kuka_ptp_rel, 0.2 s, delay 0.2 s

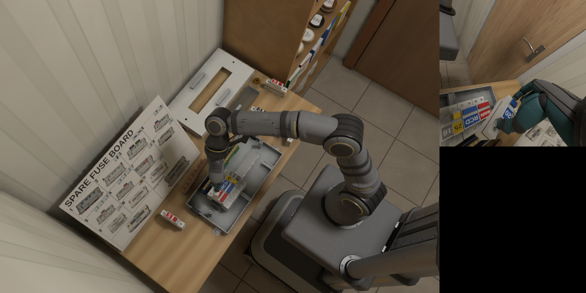R joints 6 26 28 87 25 76 -107, 423 203 181, 1 -1 -100, -49 87 -1, 26, tips 13 12 105, 12 64 105, 5 38 52. Torso joints 526. Base. Camera 249 482 1290, 19 -31 -93, -81 -58 3

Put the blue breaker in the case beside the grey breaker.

PTP_REL {A1 0.46, A2 1.67, A3 0.86, A4 -1.39, A5 -6.31, A6 6.40, A7 -10.82}
GRIP(10.7)
